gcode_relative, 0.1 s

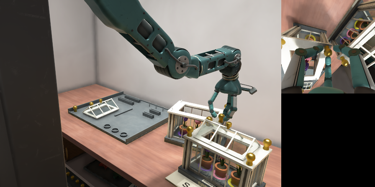R 592 -170 185, -22 1 -98, -97 7 22, 34, tips 0 -25 153, 22 13 152, -22 13 153. Base. Camera -274 -434 573, 74 58 -34, 62 -78 2

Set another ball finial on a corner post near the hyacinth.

G91 G1 X0.1 Y0.0 Z6.5
